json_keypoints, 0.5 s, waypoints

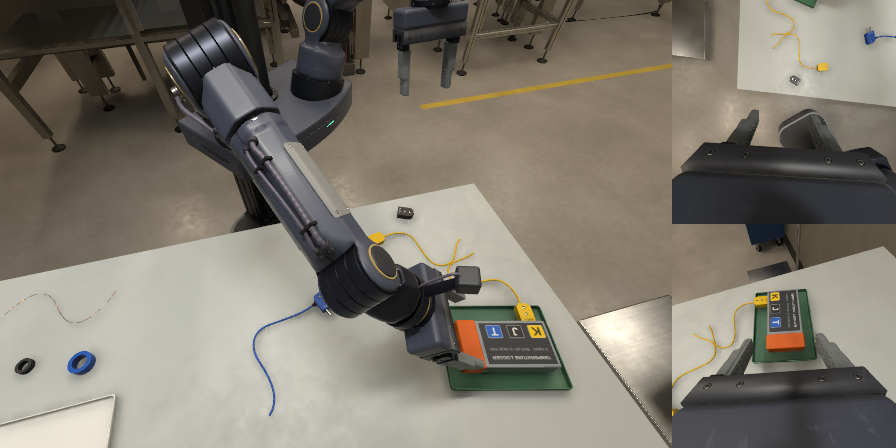R 737 -304 103, 56 46 -69, 63 -77 0, 90. L 474 -13 266, 22 -14 -97, -58 -82 -1, 71. Camera 705 -552 575, -40 47 -79, 78 63 -2
{"right": {"points": [669.3, -359.0, 186.3, 701.8, -261.7, 103.3, 771.4, -346.6, 103.7]}, "left": {"points": [447.8, 4.1, 382.1, 447.6, -49.6, 265.6, 500.2, 24.6, 266.8]}}

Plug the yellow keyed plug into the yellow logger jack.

{"right": {"points": [658.6, -368.4, 218.2, 690.4, -271.1, 135.0, 760.8, -355.2, 135.9]}, "left": {"points": [449.3, 4.4, 382.4, 448.6, -49.8, 266.2, 500.4, 23.8, 266.5]}}
